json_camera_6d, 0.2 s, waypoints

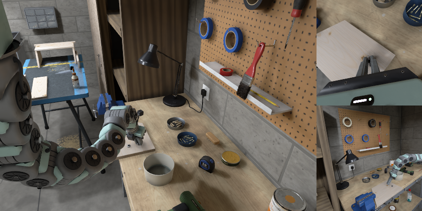R -102 193 1246, 16 59 79, 93 18 -32, 12. Base. Camera 826, 0 -87 -50
{"arm": {"position": [-0.102, 0.193, 1.246], "rotation": [0.331, -0.789, 0.517, 0.931, 0.181, -0.318], "gripper": 0.012}, "base": [0.000, 0.000, 0.000]}

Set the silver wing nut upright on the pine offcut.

{"arm": {"position": [-0.102, 0.194, 1.246], "rotation": [0.330, -0.789, 0.518, 0.931, 0.181, -0.319], "gripper": 0.025}, "base": [0.000, 0.000, 0.000]}
